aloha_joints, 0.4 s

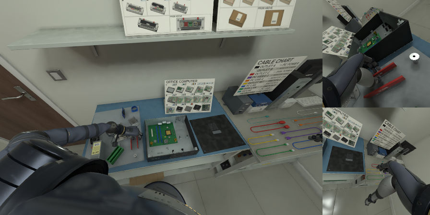R joints 82 102 -73 129 -101 64 -149, 409 -410 434, 0 0 -100, 100 0 0, 96, tips 15 -12 123, 21 106 124, 4 106 125, -13 107 122, -28 104 102. L joints 2 63 -46 90 112 -26 -80, 372 319 36, 6 -8 -99, -55 83 -10, 15, tips 15 -32 124, 24 -62 125, 6 -62 125, -10 -40 66, -21 -39 59. Torso joints 880. Base. Camera 122 28 788, 60 24 -76, 37 -93 0
[0.041, 1.093, -0.795, 1.562, 1.962, -0.447, -1.389, 0.16, 0.015, -0.032, 0.124, 0.024, -0.062, 0.125, 0.006, -0.062, 0.125, -0.010, -0.040, 0.066, -0.021, -0.039, 0.059, 1.425, 1.773, -1.266, 2.251, -1.767, 1.113, -2.594, 1.00, 0.015, -0.012, 0.123, 0.021, 0.106, 0.124, 0.004, 0.106, 0.125, -0.013, 0.107, 0.122, -0.028, 0.104, 0.102, 0.880, 0.000, 0.000, 0.000]

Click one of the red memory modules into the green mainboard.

[0.041, 1.094, -0.795, 1.563, 1.961, -0.446, -1.388, 0.05, 0.015, -0.037, 0.124, 0.023, -0.057, 0.125, 0.006, -0.056, 0.126, -0.010, -0.040, 0.066, -0.021, -0.039, 0.059, 1.425, 1.773, -1.266, 2.251, -1.766, 1.113, -2.594, 1.00, 0.015, -0.012, 0.123, 0.021, 0.106, 0.124, 0.004, 0.106, 0.125, -0.013, 0.107, 0.122, -0.028, 0.104, 0.102, 0.880, 0.000, 0.000, 0.000]
